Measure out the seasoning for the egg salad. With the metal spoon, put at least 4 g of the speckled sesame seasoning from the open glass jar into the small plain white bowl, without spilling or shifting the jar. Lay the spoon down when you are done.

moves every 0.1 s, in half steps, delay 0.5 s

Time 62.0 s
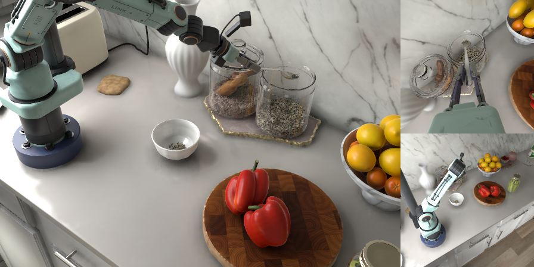C541 R533633464568566532542501409011e443567427

R522506518487506533500
R523528516489502529500
R524550514492500524500
R521560508494500517500
R521554505495500513500
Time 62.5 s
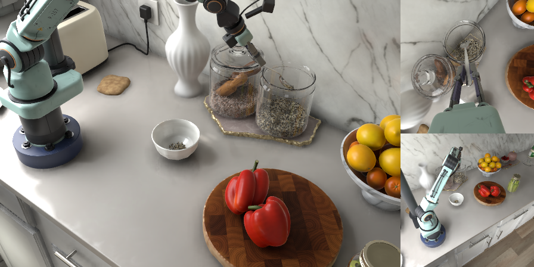C541 R537631468549586518534500406011e451569439

R524542505495500513500
R527530508495500513500
R522526509
R515526508499500501500
R513530505502500496500
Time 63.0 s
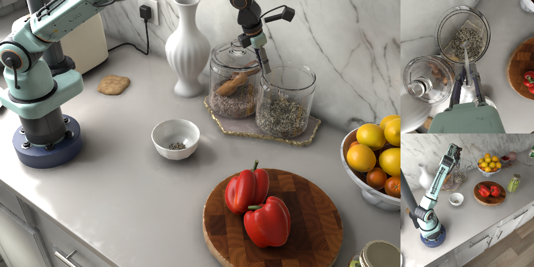C541 R542641471532594512533500406011e463580451

R511528503503500494500
R513526502503500492500
R511522503503500489500
R511518503503500486500
R511512503505500485500
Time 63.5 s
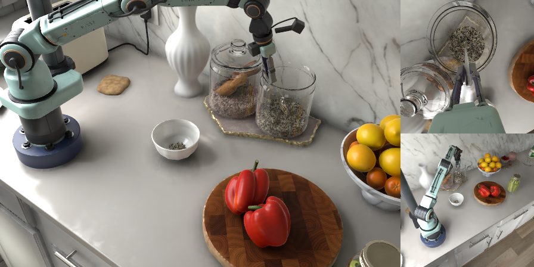C541 R546647473527596509534500406011e468588457

R507504502505500485500
R500494500506500483500
R492484497506500483500
R485476495506500483500
R480470494506500480500
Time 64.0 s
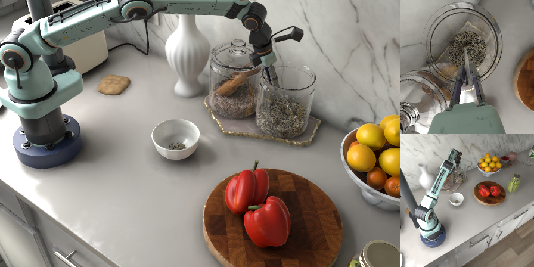C541 R549652473536593512534500406011e468589453

R476466492508500476500
R474468489510500472500
R471474489511500468500
R468484489513500467500
R466492490513500464500
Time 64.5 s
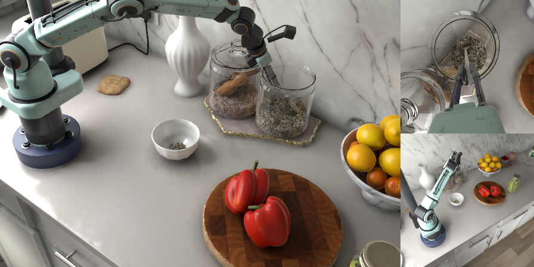C541 R547649473548586517533500406011e464583444

R466494490513500464500
R466494490513500464500
R468494489513498464500
R468498489513498464500
R468500489513500464500
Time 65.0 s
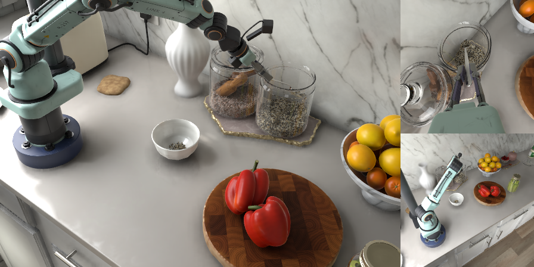C541 R540644470568570524533500406011e454574432

R468498489511500465500
R474484489508500473500
R478468491506500483500
R485460495503500492500
R489464497
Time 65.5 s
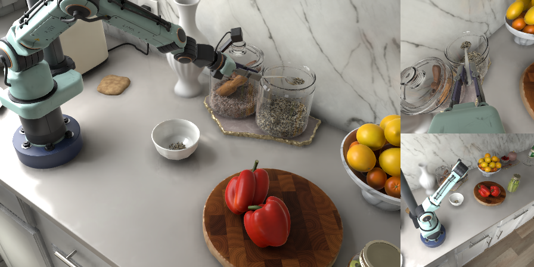C541 R533643468584545530534500406011e449575423

R496478498
hold
R500498500501500499500
hold
hold
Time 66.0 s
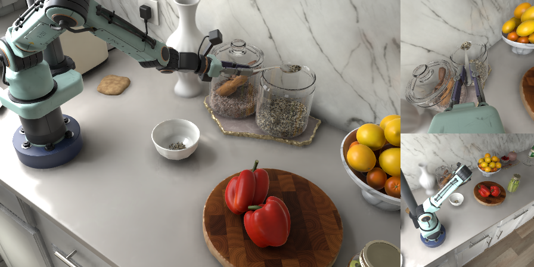C541 R528637466589532532534500406011e445574419

hold
hold
hold
R494498497499500499500
R486496491499498499500
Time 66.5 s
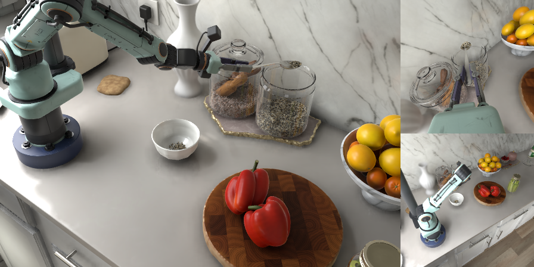C541 R527636466589531532534501406011e444573419

R471492483500494497500
R457492474502490496500e460496466
R438494462500488497500e445498455
R425498452500486497500e433498451
R413506447500482500500
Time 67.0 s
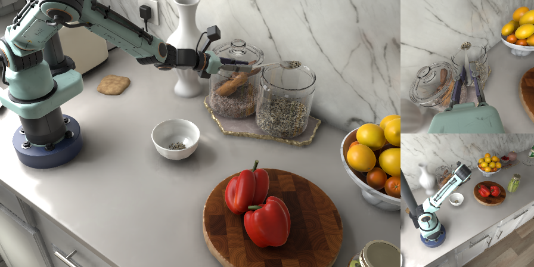C541 R526635465590531532534500406011e444573418

R407518444500480500500
R405528444500480503500
R406538442498480504500
R406544445497480506500
R407550447495482507500
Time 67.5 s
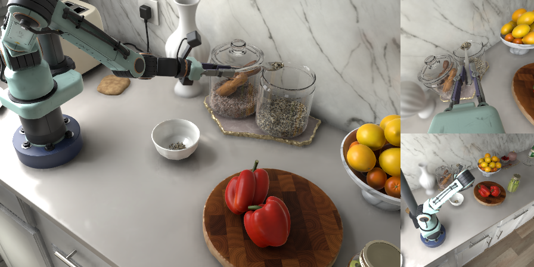C541 R514634457587529539541499409011e435572411

R409552448495482507500
R409554448497482506500
R409554448497480506500
R409554448498482504500
R413552450497482503500
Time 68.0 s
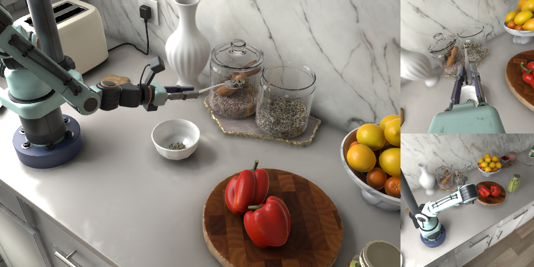C541 R491643443578533553556499417011e415575399

R420546454497484503500
R439530466493486510500
R463512480488492517500
R487496495478496523500
R501484504473498527500
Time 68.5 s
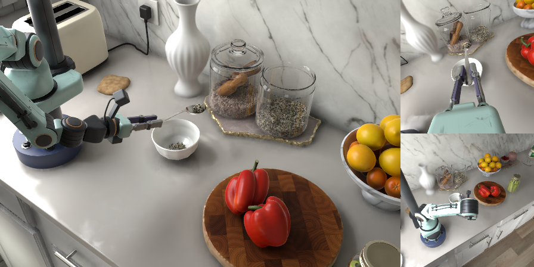C541 R471654431569536562567499426011e402581394

R509478510471500530500
R514474515469500531500
R515476516469500531500
R518476516469500531500
R519478518471500530500
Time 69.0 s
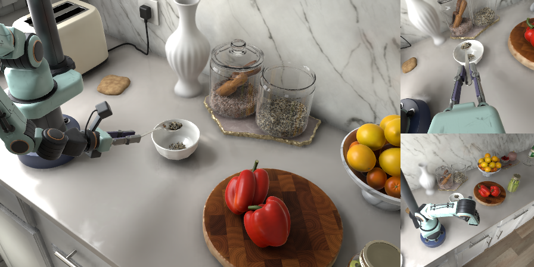C541 R463657427560552561572499430011e402573400

R522476521471500530500
R526476525471500530500
R529476528469500531500
R531478531471500530500
R533478532469500528500
